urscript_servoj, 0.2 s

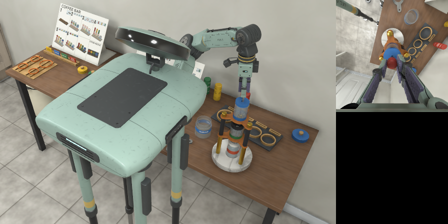R joints -18 115 43 109 -131 -115 -43, 438 -236 404, 3 -9 -100, 94 34 -1, 24. Torso joints 608. Base. Camera -654 -571 1253, 63 40 -66, 55 -84 2
servoj([-0.3124, 2.0129, 0.7562, 1.9009, -2.2848, -1.9986, -0.7419])
rq_move(204)
set_torso([0.608])
set_base([0.000, 0.000, 0.0000])

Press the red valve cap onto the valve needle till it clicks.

servoj([-0.3110, 2.0103, 0.7606, 1.9015, -2.2804, -1.9971, -0.7408])
rq_move(231)
